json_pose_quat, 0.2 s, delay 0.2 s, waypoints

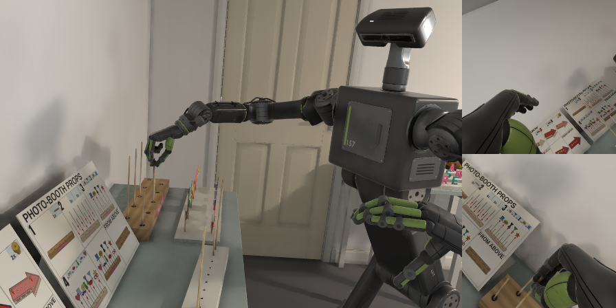R 563 -423 1004, 24 8 -97, 96 -15 23, 0, tips 16 42 122, 16 58 126, 4 49 120, -10 40 66, -22 38 59. L 446 422 1107, 55 -56 -62, -43 44 -79, 96, tips 15 12 123, 21 -106 124, 4 -106 125, -13 -107 122, -28 -104 102. Base. Camera 902 817 1371, -43 -87 -24, -90 42 8
{"right": {"position": [0.563, -0.423, 1.004], "rotation": [0.050, 0.748, 0.651, 0.119], "gripper": 0.000, "thumb": [0.016, 0.042, 0.122], "index": [0.016, 0.058, 0.126], "middle": [0.004, 0.049, 0.120], "ring": [-0.010, 0.040, 0.066], "little": [-0.022, 0.038, 0.059]}, "left": {"position": [0.446, 0.422, 1.107], "rotation": [0.164, -0.341, 0.832, -0.405], "gripper": 0.096, "thumb": [0.015, 0.012, 0.123], "index": [0.021, -0.106, 0.124], "middle": [0.004, -0.106, 0.125], "ring": [-0.013, -0.107, 0.122], "little": [-0.028, -0.104, 0.102]}, "base": [0.000, 0.000, 0.000]}

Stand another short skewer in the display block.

{"right": {"position": [0.563, -0.465, 1.005], "rotation": [0.055, 0.749, 0.651, 0.111], "thumb": [0.017, 0.043, 0.122], "index": [0.016, 0.057, 0.126], "middle": [0.004, 0.048, 0.120], "ring": [-0.010, 0.040, 0.067], "little": [-0.021, 0.038, 0.059]}, "left": {"position": [0.446, 0.423, 1.107], "rotation": [0.158, -0.341, 0.833, -0.407]}, "base": [0.000, 0.001, 0.001]}
